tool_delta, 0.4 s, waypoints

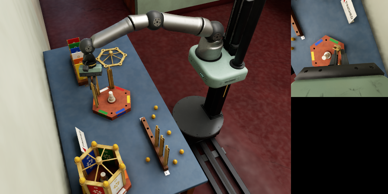R -279 1019 929, 3 94 -34, -100 0 -7, 10. Camera 1202, 0 76 64, 100 0 0

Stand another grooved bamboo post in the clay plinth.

R497500508500501500490
